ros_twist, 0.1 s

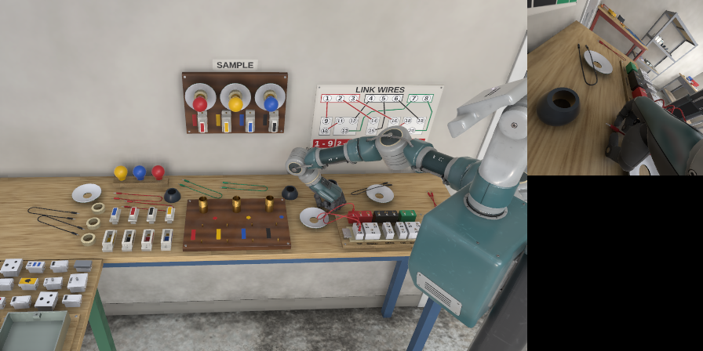R 556 -170 846, -8 -6 -100, -83 -55 10, 5, tips 18 32 106, 18 61 108, 7 43 74, -10 40 66, -22 39 59. Base. Camera -174 769 1916, 59 -51 -63, -63 -77 3

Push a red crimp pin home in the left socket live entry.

twist: {linear: {x: 0.001, y: -0.001, z: 0.010}, angular: {x: 0.00, y: 0.00, z: 0.00}}
gripper: {position: 0.000}
thumb: {thumb_x: 0.000, thumb_y: 0.000, thumb_z: 0.000}
index: {index_x: 0.005, index_y: -0.012, index_z: 0.001}
middle: {middle_x: 0.000, middle_y: 0.000, middle_z: 0.000}
ring: {ring_x: 0.000, ring_y: 0.000, ring_z: 0.000}
little: {little_x: 0.000, little_y: 0.000, little_z: 0.000}
cmd_vel: {linear: {x: 0.000, y: 0.000}, angular: {z: 0.00}}
